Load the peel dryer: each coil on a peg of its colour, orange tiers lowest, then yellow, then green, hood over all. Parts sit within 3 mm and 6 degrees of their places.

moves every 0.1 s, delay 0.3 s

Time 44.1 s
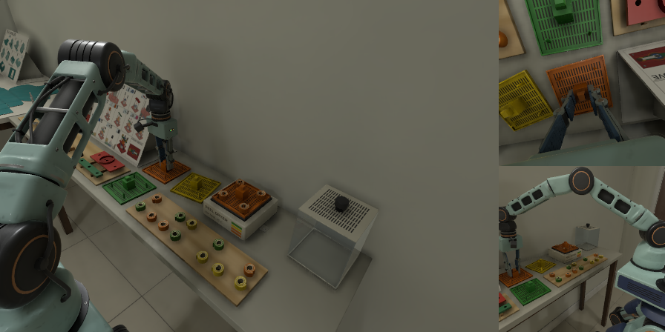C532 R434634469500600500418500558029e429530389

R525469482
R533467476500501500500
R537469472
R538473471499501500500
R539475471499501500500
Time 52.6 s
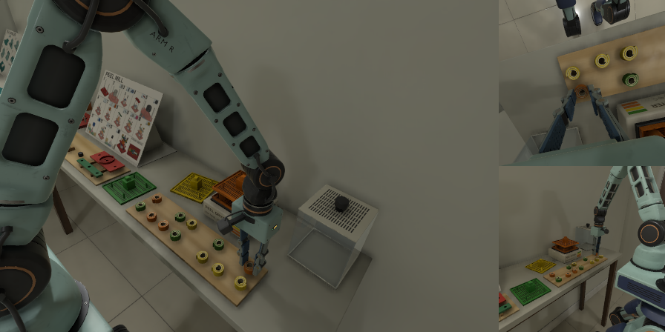C532 R514631360500600500422500562031e462494336

R511470541
R509472543
R507475544
R506477546
R504480547
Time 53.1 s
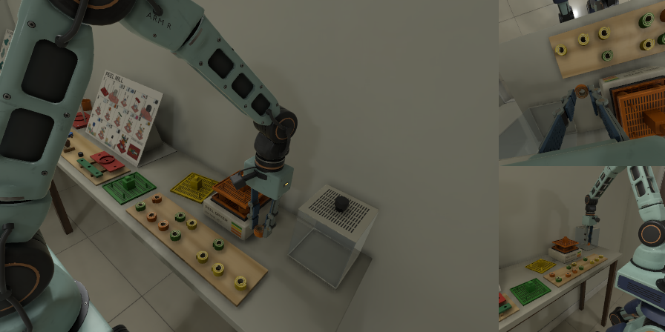C532 R520612380500600500422500562031e459494341

R503483548
R500489546
R498495541
R497501531
R499506517
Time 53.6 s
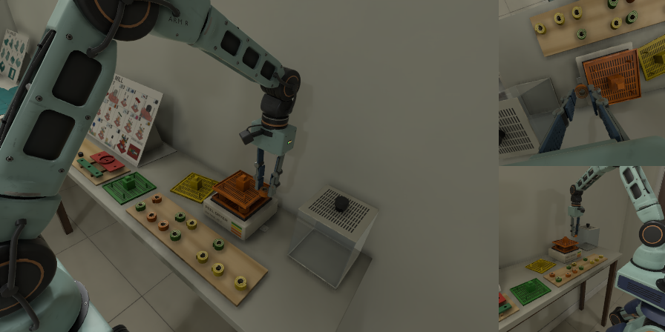C532 R522601405500600500422500562031e461501352

R499505507
R500502502
hold
hold
hold
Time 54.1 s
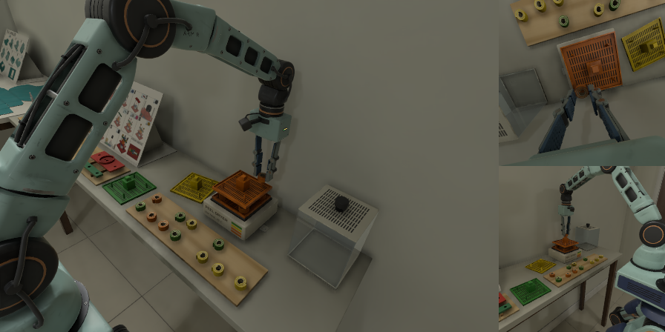C532 R521602416500600500422500562031e463505357

hold
R500505499
R501510498
R501514499
R500515499
R500513500
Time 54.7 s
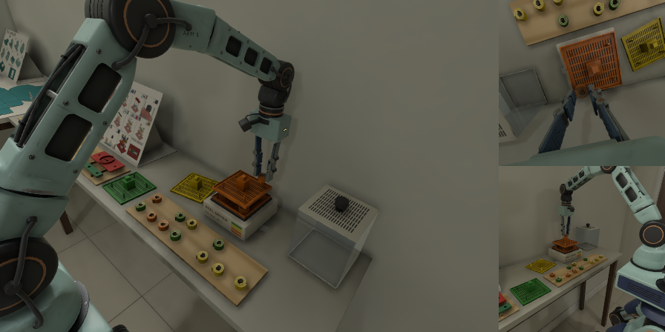C532 R521603416500600500422500562031e463505357

R500508500
R500504500
hold
hold
hold
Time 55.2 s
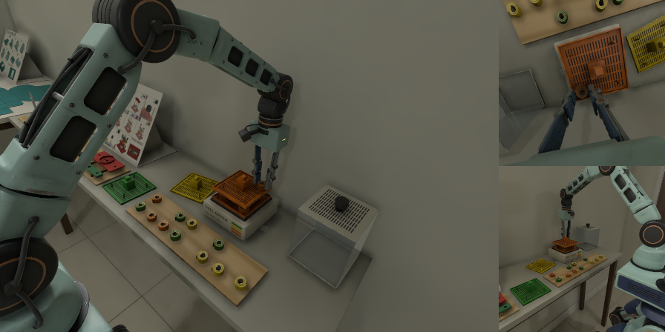C532 R521609416500600500422500562031e464506358

R500500500500500500510
R500500500500500500508
hold
hold
R500496500
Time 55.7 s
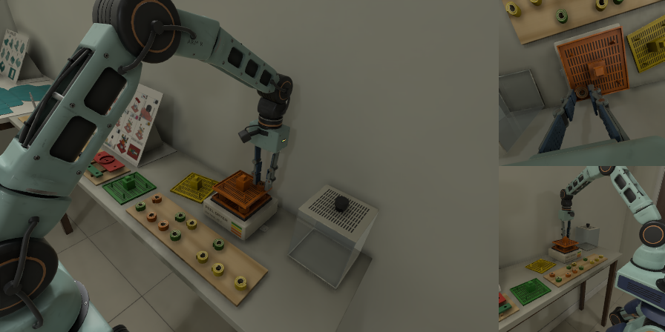C532 R521610416500600500422500562033e464506358

R500488500
R497478500
R492469498
R483469495
R471478491
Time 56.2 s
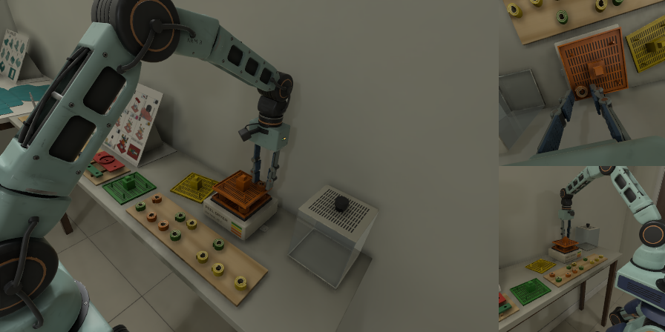C532 R521606416500600500422500562039e463505357

R461492488
R454503486
R453512485
R454518485
R454522485
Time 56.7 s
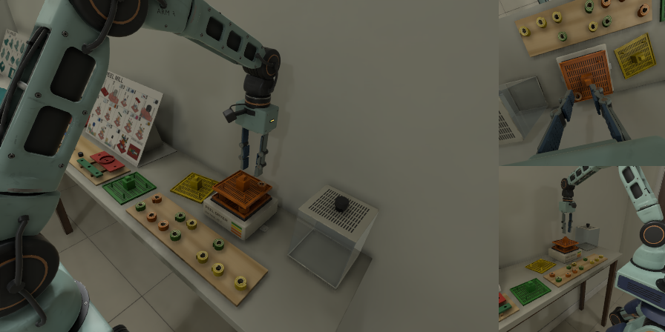C532 R507596411501600501422500562039e451494348

R454524485
R456524486
R456526486
R458527486
R457529486
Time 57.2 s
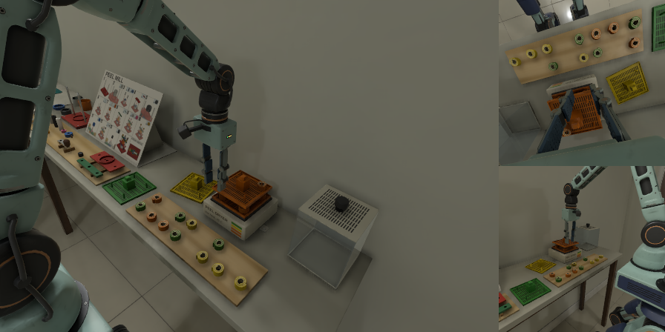C532 R484605404501600500422500562039e443489341

R459528487
R463527488
R469524489
R479518493
R489510496
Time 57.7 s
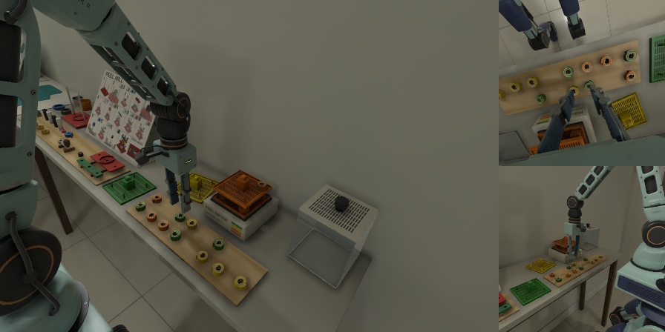C532 R461620396501600500422501562039e437488339

R496504499
hold
hold
hold
hold
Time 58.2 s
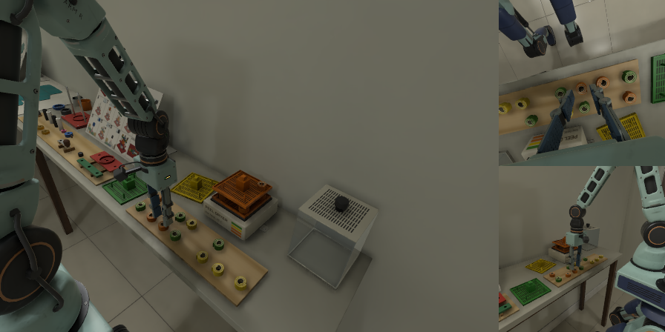C532 R451629393501600500422500562039e435489342

R500504500
R500509499
R500511499
R500511500
R500508500
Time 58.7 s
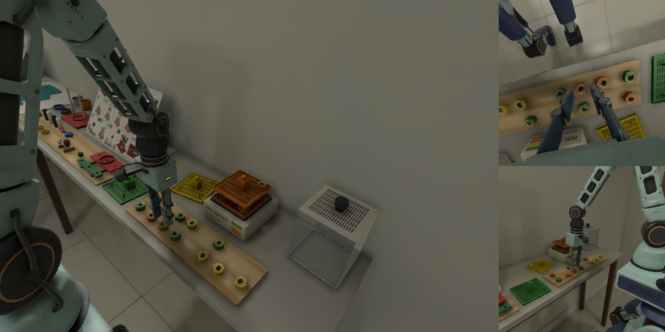C532 R451630393500600500422500562039e436489344

R500505500
hold
hold
R500500500500500500489
hold
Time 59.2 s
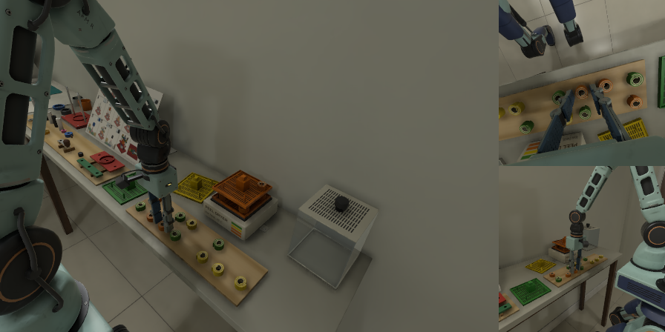C532 R451634393500600500422500562039e436491347

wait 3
R500500500500500500497
hold
hold
R500492500
R503484501
R513475502
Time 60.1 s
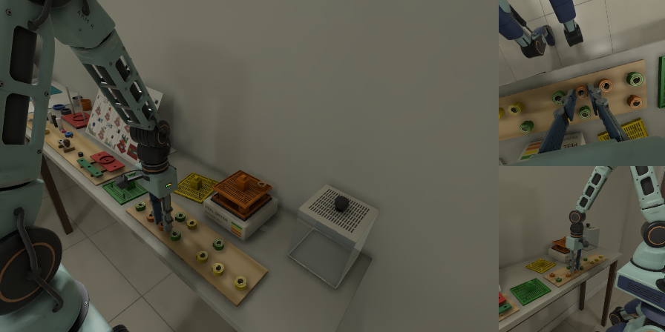C532 R451634393500600500422500562030e437491347

R524470503
R533468505
R539468506
R542471505
R543473505
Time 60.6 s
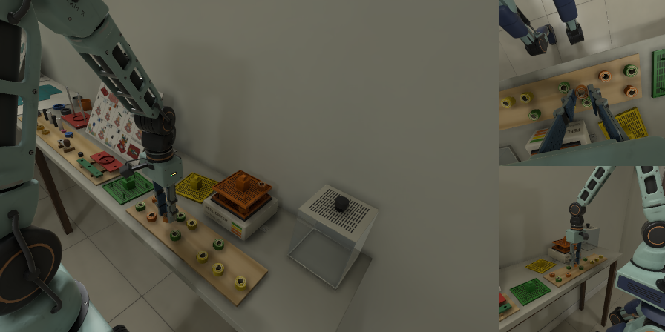C532 R458622394500600500422500562030e437487338

R544475506
R545477506500499500500
R547480506
R549483506
R547488506e516509515
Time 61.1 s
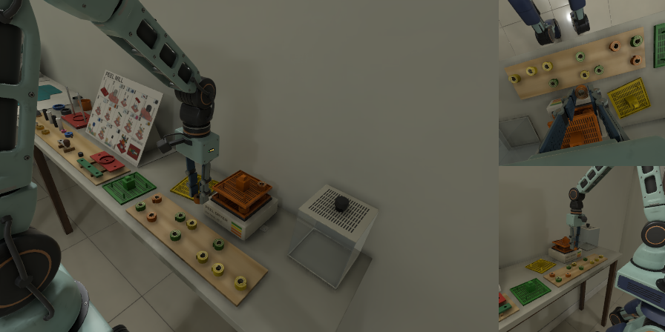C532 R479608397500600500422500562030e441487336

R541494505
R530501504
R519507501
R508506501
hold
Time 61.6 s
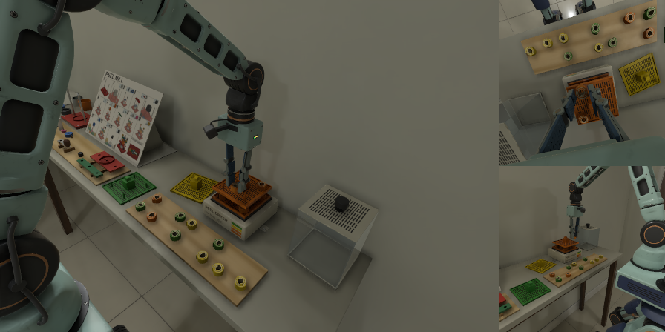C532 R503600400499600500421499561030e450492343

hold
hold
hold
R499505499
R499510499
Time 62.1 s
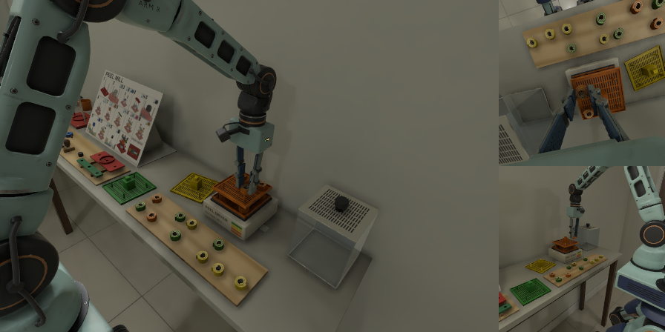C532 R508602400500600500421500561030e452494345

R499514499
R500514499
R500512500
R500508500
R500504500
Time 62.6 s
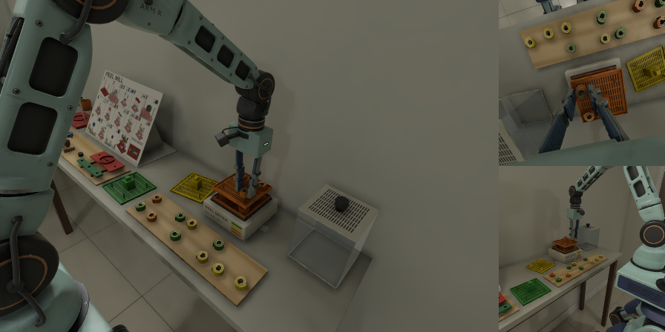C532 R508606400500600500421500561030e453494346

hold
hold
R500500500500500500509
hold
hold
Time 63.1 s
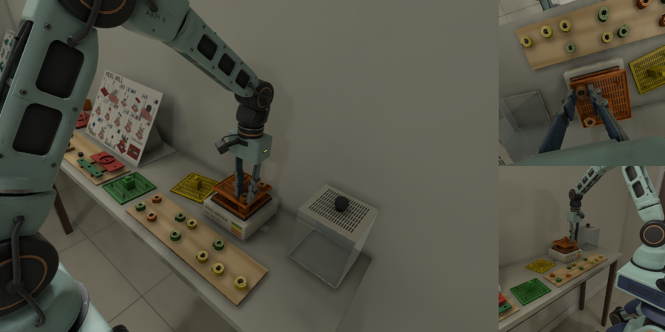C532 R508609400500600500421500561030e454495347

hold
R500499500
R500493500
R498486500
R490483501
